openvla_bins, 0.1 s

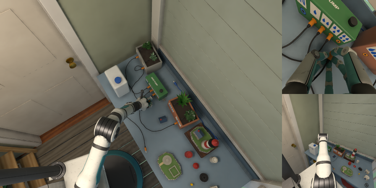R 61 58 1474, 53 -14 84, 40 91 -9, 8, tips 0 -12 146, 21 -6 145, 7 10 146, -7 9 144, -11 -3 145. Base. Camera 1474, -4 -32 -95

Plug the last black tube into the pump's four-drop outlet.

131 129 133 129 131 133 10 128 128 128 128 128 128 128 128 128 128 128 128 128 128 128 128 128 128
